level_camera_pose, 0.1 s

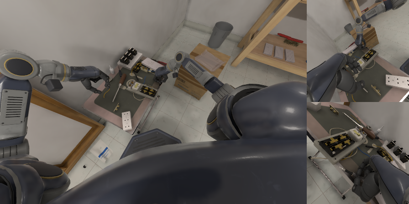R 46 615 463, -1 100 -7, -99 0 15, 1, tips 18 35 106, 20 56 108, 7 45 63, -10 43 56, -22 42 51. L -230 391 259, 14 99 -8, -68 4 -73, 26, tips 15 -26 125, 23 -67 126, 6 -67 125, -10 -40 66, -21 -39 60. Camera 1083, 0 90 44, 100 0 0
R512654366499600493401500515001t500500500i500500500m500500500r500500500l500500500 L443598315514599492432504427026t500500500i500500500m500500500r500500500l500500500

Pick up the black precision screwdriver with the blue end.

R511652365498599486401500515000t501508497i501491495m500499500 L451593323533593483431512428026t500501500m500501500r500500501l501500500
